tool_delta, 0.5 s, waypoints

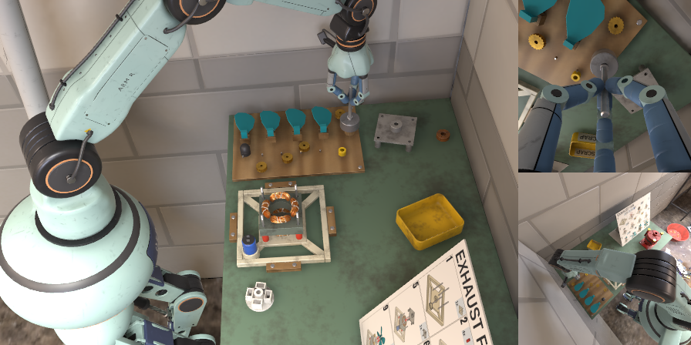R 107 921 969, 0 100 0, 99 0 11, 4, tips 0 -9 146, 8 5 146, -9 5 146. Base. Camera 1035, -8 77 64, 99 10 0

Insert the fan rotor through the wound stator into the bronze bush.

R500500488500500500496t500509496i491495494m511494494 B500500500
